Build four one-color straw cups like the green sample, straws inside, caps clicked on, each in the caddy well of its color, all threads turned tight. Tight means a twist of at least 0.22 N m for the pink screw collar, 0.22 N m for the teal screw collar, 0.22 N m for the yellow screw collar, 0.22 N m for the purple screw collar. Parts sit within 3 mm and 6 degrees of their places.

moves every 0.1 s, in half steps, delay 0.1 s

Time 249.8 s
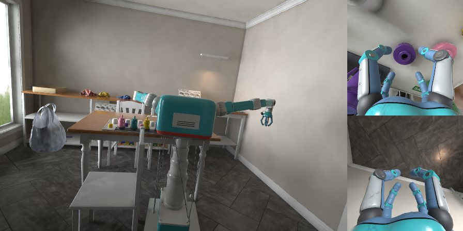C511 R735580680500600499532501595031t500478623i522500623m500522623r478500623e678531636 L495612710500600500513500599074t500544623i544500623m500456623r456500623e428548684

L497526499
L497534499
L499532498
L499528498
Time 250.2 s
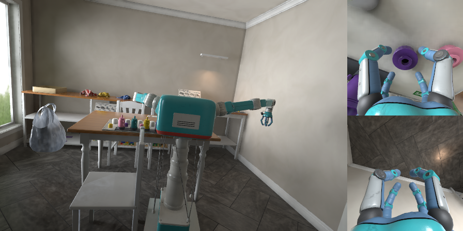C511 R735580680500600499532501595031t500478623i522500623m500522623r478500623e678531636 L494619710500600500513500599074t500544623i544500623m500456623r456500623e428552684

L500522500
L499512498
hold
hold
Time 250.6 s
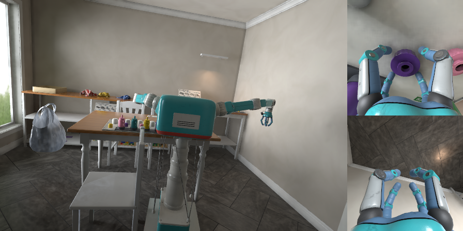C511 R735580680500600499532501595031t500478623i522500623m500522623r478500623e678531636 L494623710500600500513500599074t500544623i544500623m500456623r456500623e428554684

Lt500496500i496500500m500504500r504500500
Lt500495500i495500500m500505500r505500500
Lt500495500i495500500
Lt500495500i495500500m500505500r505500500
Lt500495500i495500500m500505500r505500500
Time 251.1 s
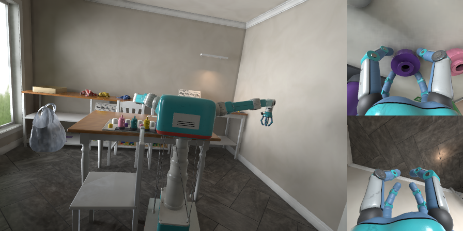C511 R735580680500600499532501595031t500478623i522500623m500522623r478500623e678531636 L494623710500600500513500599066t500540623i540500623m500460623r460500623e428554684

Lt500495500i495500500m500505500r505500500
Lt500495500i495500500m500505500r505500500
Lt500495500i494500500m500506500r506500500
Lt500500499i498500500m500501500r501500500
Lt500487496i481500494m500519494r519500494
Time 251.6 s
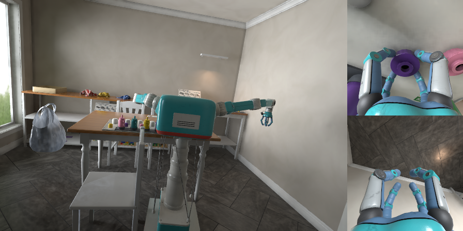C511 R735580680500600499532501595031t500478623i522500623m500522623r478500623e678531636 L494623710500600500513500599056t500535623i535500624m500465624r465500624e428554684

Lt500474489i465500483m500536483r536500483
Lt500466483i455500471m500546471r546500471
Li456500472
Li457500473m500544472r544500472
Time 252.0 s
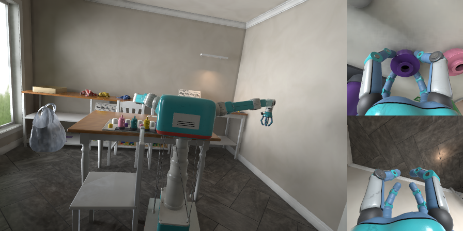C511 R735580680500600499532501595031t500478623i522500623m500522623r478500623e678531636 L494623710500600500513500599052t500533622i532500622m500467623r467500623e428554684

Lm500544473r544500473
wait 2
L502480499
L502462499e498476501
L499438498500498500500e496462500
